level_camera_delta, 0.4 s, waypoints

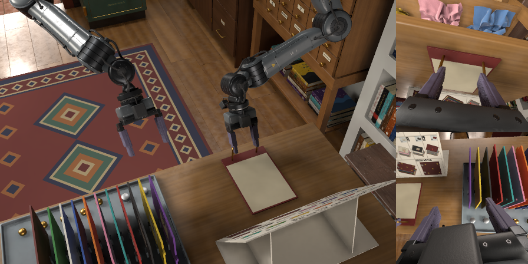R -151 848 740, 32 73 -60, -85 -6 -52, 94. L 137 1024 885, 19 87 -46, 93 0 37, 65. Base. Camera 1081, -1 73 68, 100 2 0

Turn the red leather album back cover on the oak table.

R500500500 L478500489500473500504 B500500500
